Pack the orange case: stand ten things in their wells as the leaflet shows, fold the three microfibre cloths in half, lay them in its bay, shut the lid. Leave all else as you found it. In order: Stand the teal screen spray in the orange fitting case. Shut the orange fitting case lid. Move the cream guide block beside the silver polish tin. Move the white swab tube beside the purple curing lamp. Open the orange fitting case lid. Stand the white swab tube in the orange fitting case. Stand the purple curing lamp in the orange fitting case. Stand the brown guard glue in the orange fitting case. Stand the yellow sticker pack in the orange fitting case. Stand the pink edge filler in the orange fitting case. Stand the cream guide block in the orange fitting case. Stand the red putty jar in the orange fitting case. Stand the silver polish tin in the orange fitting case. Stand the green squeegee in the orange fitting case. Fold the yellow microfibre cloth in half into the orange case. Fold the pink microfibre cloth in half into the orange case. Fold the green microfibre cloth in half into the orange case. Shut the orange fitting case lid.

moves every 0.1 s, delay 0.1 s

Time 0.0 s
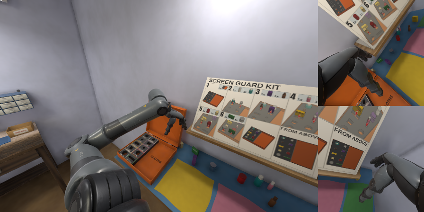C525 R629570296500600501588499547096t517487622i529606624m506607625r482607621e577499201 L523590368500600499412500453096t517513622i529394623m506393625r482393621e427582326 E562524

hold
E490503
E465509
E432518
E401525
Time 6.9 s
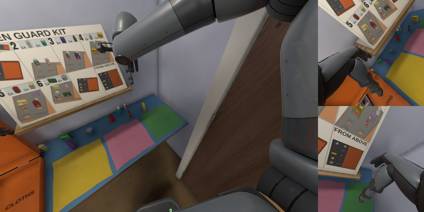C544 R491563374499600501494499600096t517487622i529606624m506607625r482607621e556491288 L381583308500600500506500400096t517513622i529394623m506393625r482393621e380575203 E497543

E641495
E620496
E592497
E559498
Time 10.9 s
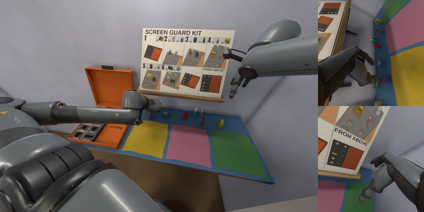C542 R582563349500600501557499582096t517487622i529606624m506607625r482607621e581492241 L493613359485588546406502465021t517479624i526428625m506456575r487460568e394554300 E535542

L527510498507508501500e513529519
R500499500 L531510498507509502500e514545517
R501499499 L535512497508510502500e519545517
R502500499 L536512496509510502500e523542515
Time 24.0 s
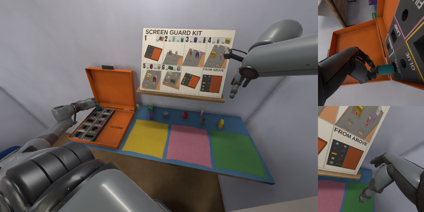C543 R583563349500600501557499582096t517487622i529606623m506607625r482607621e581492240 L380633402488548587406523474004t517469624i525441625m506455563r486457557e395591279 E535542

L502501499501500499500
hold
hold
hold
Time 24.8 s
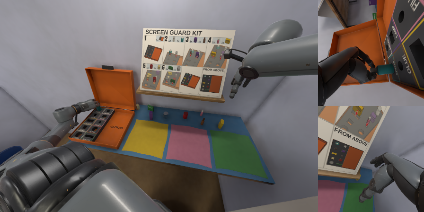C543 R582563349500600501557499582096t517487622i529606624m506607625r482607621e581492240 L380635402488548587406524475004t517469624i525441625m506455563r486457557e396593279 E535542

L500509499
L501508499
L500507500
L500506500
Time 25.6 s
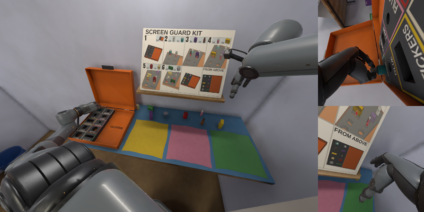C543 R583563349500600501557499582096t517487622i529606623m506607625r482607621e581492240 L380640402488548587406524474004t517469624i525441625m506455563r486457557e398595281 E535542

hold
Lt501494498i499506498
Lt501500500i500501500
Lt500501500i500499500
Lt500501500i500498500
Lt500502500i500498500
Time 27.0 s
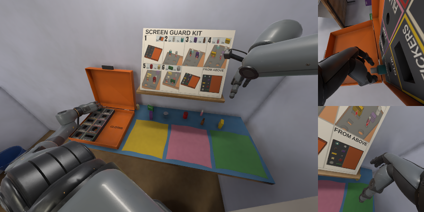C543 R582563349500600501557499582096t517487622i529606623m506607625r482607621e581492240 L380640402488548587406524474019t516478624i526429625m506456573r487459565e398595281 E535542

hold
Lm500500501
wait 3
L500497497
L499491492
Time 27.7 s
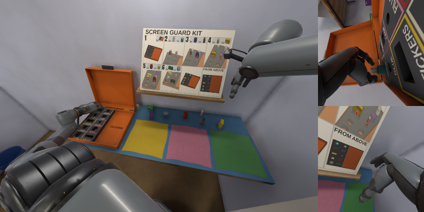C543 R582563349500600501557499582096t517487622i529606624m506607625r482607621e581492240 L380640402488548587406524475019t516479624i526429625m506456575r487459566e398595281 E535542

L498484487
L498477484
L500472483
L503467483
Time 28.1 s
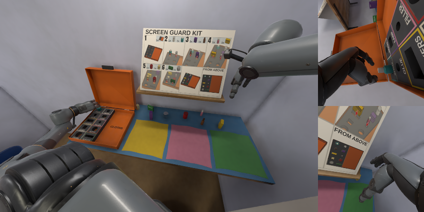C542 R583563349500600501557499582096t517487622i529606623m506607625r482607621e581492241 L380630395488548587406524474019t516479624i526429625m506456575r487459566e393590271 E535542

L505466487498499500500
L507468494494496499500
L509470499492494498500
L510471500491494498500
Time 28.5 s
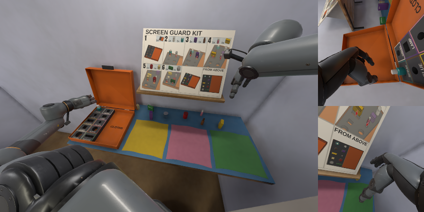C542 R583563349500600501557499582096t517487622i529606623m506607625r482607621e581492241 L383616392484555582408523467019t516479624i526429625m506456575r487459566e387579263 E535542

L511473500490493498500
L512473501489493498500e492462500
L512474501489493497500e495463502
L512475501490493497500e497468503
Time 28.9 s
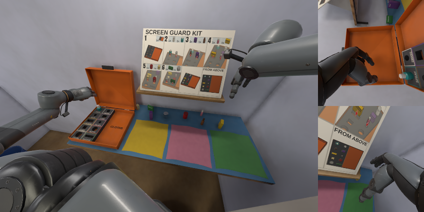C542 R583564349500600501557499582096t517487622i529606623m506607625r482607621e581492241 L387606391478568570413519454019t516479624i526429625m506456575r487459566e384562263 E535542

L513476501490493497500e499481504
L513476501489493497500e500491507
L511477501489492497500e500493510
L511478501489492498500e500491512
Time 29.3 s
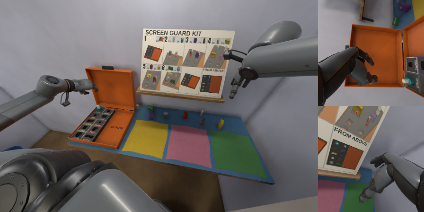C542 R583564349500600501557499582096t517487622i529606624m506607625r482607621e581492241 L393596391474579556420514442019t516479624i526429625m506456575r487459566e383556266 E535542

L511477501489492497500e500490512
L510476501490492496500e501489511
L509476501492491495500e502494513
L509475502494491493500e502499512
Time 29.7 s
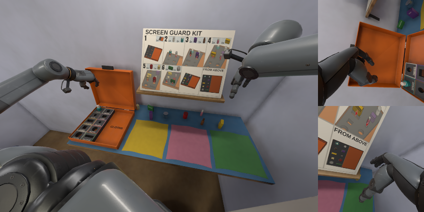C543 R582563349500600501557499582096t517487622i529606623m506607625r482607621e581492241 L397586391472587540428508431019t516479624i526429625m506456575r487459566e384552271 E535542

L510473504497491491500e502504512
L510472506497490491500e502506513
L511471507497490491500e503504516
L511472508497490492500e504504520
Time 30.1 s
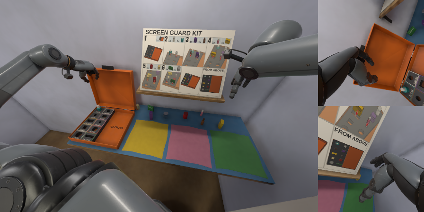C543 R583563349500600501557499582096t517487622i529606623m506607625r482607621e581492241 L401574393478592532441513421019t516479624i526429625m506456575r487459566e385554277 E535542

L511473510497490492500e505503521
L510476511497490491500e507498523
L509480513497490491500e507493520
L508483514497490492500
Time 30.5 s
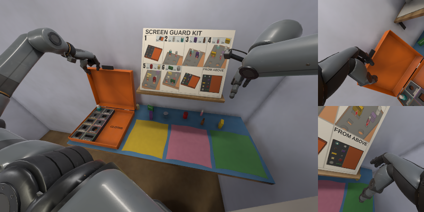C543 R582563349500600501557499582096t517487622i529606624m506607625r482607621e581492240 L405564397485596526454516413019t516479624i526429625m506456575r487459566e387553284 E535542

L508488516498491492500
L508494518498491492500
L508498524499492492500
L508501531500493492500
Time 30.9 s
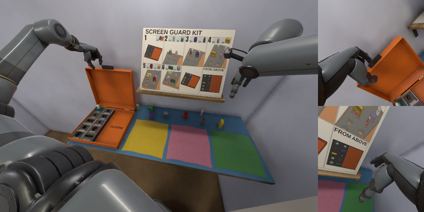C542 R582563349500600501557499582096t517487622i529606623m506607625r482607621e581492241 L409560407495598520470518406019t516479624i526429625m506456575r487459566e391547294 E535542

L508502534500493493500
L508503532500494494500
L506503526501496496500
L504502519501497497500
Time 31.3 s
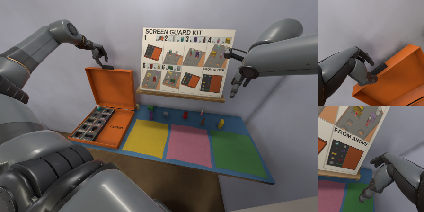C543 R582563349500600501557499582096t517487622i529606623m506607625r482607621e581492240 L412561420502598519480519404019t516479624i526429625m506456575r487459566e399539303 E535542

L502501512501498498500
hold
hold
hold
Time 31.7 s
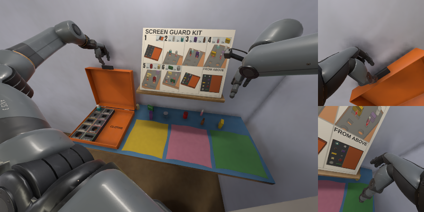C543 R582563349500600501557499582096t517487622i529606623m506607625r482607621e581492240 L413561423504598520482520404019t516479624i526429625m506456575r487459566e401536305 E535542

hold
L500502500
L500504500498500501500
L501508500497500501500
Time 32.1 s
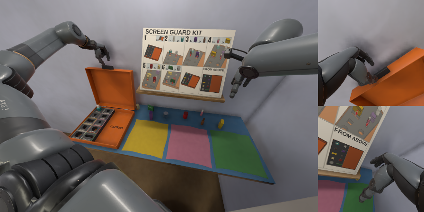C542 R582563349500600501557499582096t517487622i529606623m506607625r482607621e581492240 L413562423503598519482519403019t516479624i526429625m506456575r487459566e401536305 E535542

L501510501496500500500
L500511501496500501500
L501509501496500501500
L500508501496500501500
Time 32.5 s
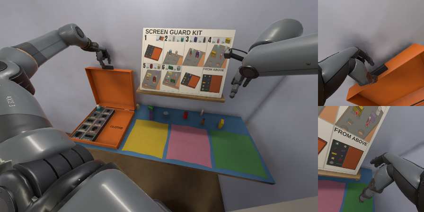C543 R583563349500600501557499582096t517487622i529606623m506607625r482607621e581492240 L413567423502599513482513402019t516479624i526429625m506456575r487459566e404534307 E535542

L500507500497500501500
L501505500498500500500
L500504500
hold
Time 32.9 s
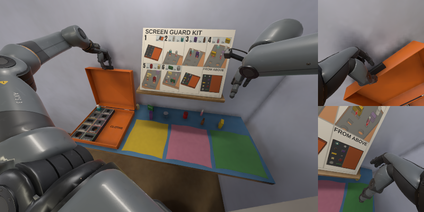C543 R582563349500600501557499582096t517487622i529606623m506607625r482607621e581492240 L413570423502600509482509402019t516479624i526429625m506456575r487459566e406532308 E535542

hold
hold
L501499500499500500500t500494500i499506500
hold
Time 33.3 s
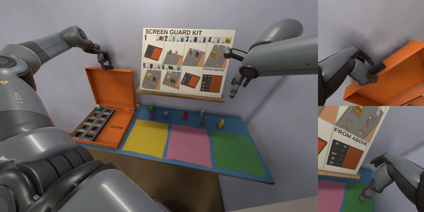C542 R583563349500600501557499582096t517487622i529606623m506607625r482607621e581492240 L413570423502600509482509402018t516478624i526430625m506456575r487459566e406532309 E535542

Li499507500
L499500499t501495500i500505500
L499499496
L499499494501500500500t501496499i500506498m500500499
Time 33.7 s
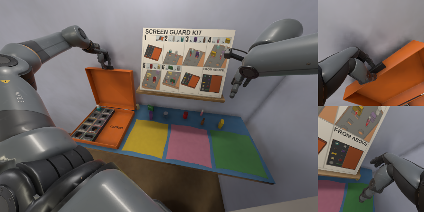C543 R582563349500600501557499582096t517487622i529606623m506607625r482607621e581492240 L413570423502600508482509402007t517471624i525438625m506456575r487459566e405532308 E535542

L498499491502500500500t500498500i500501500m500501500
L498498487503500499500m500500501
L497497483504500499500i500499500m500500501
L495497481505500499500
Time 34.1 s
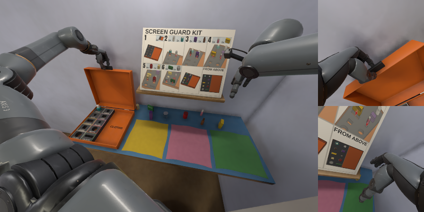C543 R582563349500600501557500582096t517487622i529606623m506607625r482607621e581492240 L412569418502599513482513403006t517469624i525438625m506456575r487459566e398540302 E535542

L495497477506500499500
L495497475506500499500
L494498474506500499500
L495499474506500499500
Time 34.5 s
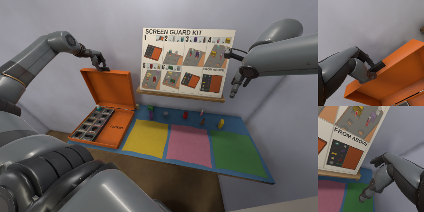C543 R582563349500600501557500582096t517487622i529606623m506607625r482607621e581492240 L410568408504597523483523404005t517469624i525438625m506456575r487459566e390551291 E535542

L495500473506500499500
L495501473506500498500i500501500
L495502474506500498500e494526473
L495503474506500499500e497531473
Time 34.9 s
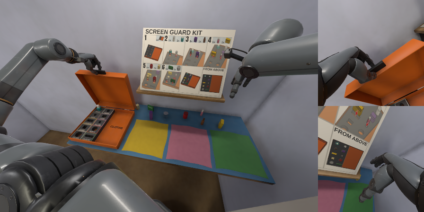C543 R583563349500600501557499582096t517487622i529606623m506607625r482607621e581492241 L408568397506594533484533407005t517469624i525438625m506456575r487459566e386562278 E535542

L495504474507500499500
L495505475506500499500
L495506475506501499500
L496507475506501498500
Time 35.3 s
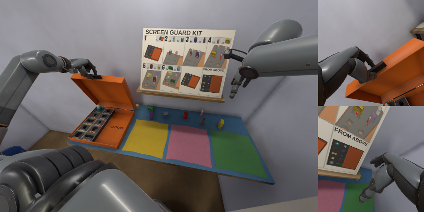C543 R582563349500600501557500582096t517487622i529606623m506607625r482607621e581492241 L406570386507590542484543411005t517469624i525439625m506456575r487459566e386573266 E535542

L496507478506500498500
L496506481505500499500
L497506485504500499500
L498505488503500499500
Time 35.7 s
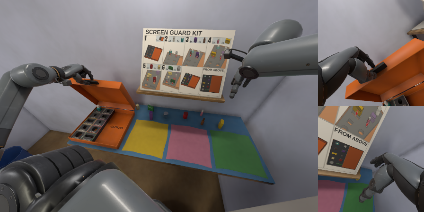C542 R583563349500600501557499582096t517487622i529606623m506607625r482607621e581492241 L405573378509586550485551415005t517469624i525439625m506456575r487459566e389582255 E535542

L499503493
hold
hold
hold
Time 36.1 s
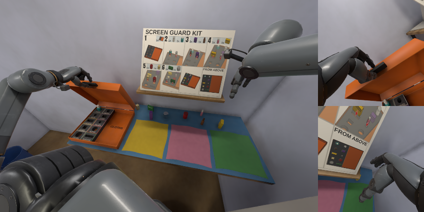C542 R583563349500600501557499582096t517487622i529606623m506607625r482607621e581492241 L404573376509586551485552416005t517469624i525439625m506456575r487459566e390583253 E535542

Lt500499499e503508505
L500500500e510523513
Le516533519
Le520533523
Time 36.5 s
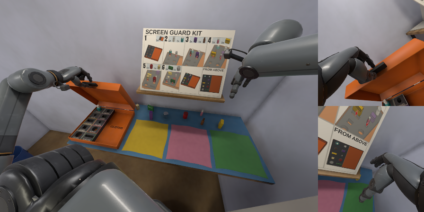C542 R582563349500600501557499582096t517487622i529606623m506607625r482607621e581492241 L404573376509585551485552416005t517469623i525439625m506456575r487459566e394592258 E535542

L500501500e522532525
Le523529526
Le525526528
Lt500499500e526523529
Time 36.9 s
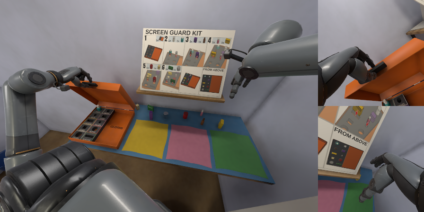C542 R582563349500600501557499582096t517487622i529606623m506607625r482607621e581492241 L404573376509585551485552416005t517469623i525439625m506456575r487459566e401602266 E535542

L501501500e528520531
L501501500499500500500t500499501e529517531
Le530513532
Le530510532
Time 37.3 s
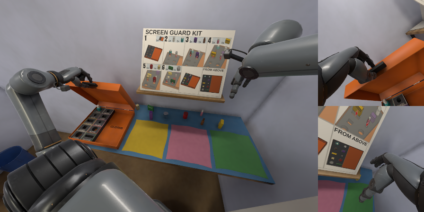C543 R583563349500600501557499582096t517487622i529606623m506607625r482607621e581492241 L404574376509586551485552416005t517469624i525439625m506456575r487459566e413612279 E535542

L500500500e531507532
Le531504532
L501500500e531500531
L500502497500500500500e525500521
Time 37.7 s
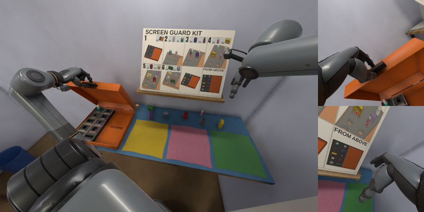C543 R582563349500600501557499582096t517487622i529606624m506607625r482607621e581492241 L404573376509585551485552416005t517469624i525439625m506456575r487459566e427615294 E535542

L499505493502501500500t500500499
L497507486504500499500
L495510480506500499500
L495513476507500499500
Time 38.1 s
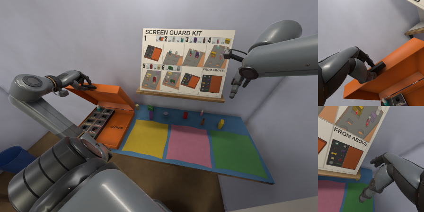C542 R583563349500600501557499582096t517487622i529606624m506607625r482607621e581492241 L403576370510582556485557419005t517469623i525439625m506456575r487459566e437618295 E535542

L495515473508500498500
L495517473509500498500
L495519473510500498500
L495520473510500498500e526509484
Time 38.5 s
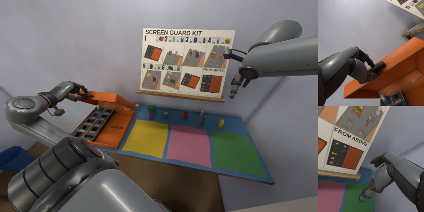C543 R582563349500600501557499582096t517487622i529606624m506607625r482607621e581492241 L401584359512573567487568428006t517470623i525439625m506456575r487459566e446624287 E535542

L495520474509500498500e525507487
L495521476509500498500
L496523477509500498500t500498500
L496524478509500498500
